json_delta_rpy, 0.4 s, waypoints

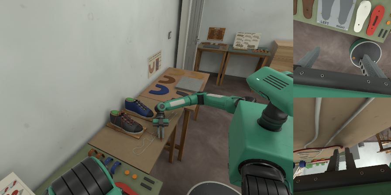R 531 -99 21, -31 73 -61, -92 -39 0, 16. L 456 533 367, 0 0 -100, 0 -100 0, 110. Base. Camera 314 599 817, 35 -76 -54, -91 -41 -2

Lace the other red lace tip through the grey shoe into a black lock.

{"right": {"position": {"x": -1.8, "y": 2.0, "z": -6.9}, "rotation": {"roll": -0.1, "pitch": 0.1, "yaw": 1.0}}, "left": {"position": {"x": 0.0, "y": -0.1, "z": 0.1}, "rotation": {"roll": 0.0, "pitch": -0.1, "yaw": 0.0}}, "base": {"forward": 0.0, "left": -0.2, "turn_left": 0.0}}
